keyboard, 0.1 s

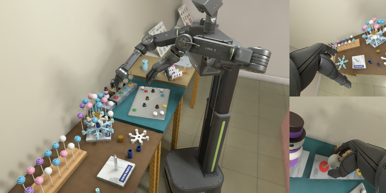R -223 958 1538, 0 100 0, -60 0 80, 52, tips 13 7 105, 20 71 105, 5 72 105, -8 33 56, -18 32 50. L 65 527 921, 0 100 0, 99 0 16, 81, tips 13 10 103, 18 -89 104, 3 -90 105, -11 -90 102, -24 -88 86. Base. Camera 1058, 0 56 83, 100 0 0

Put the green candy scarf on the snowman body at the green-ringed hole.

R> r13
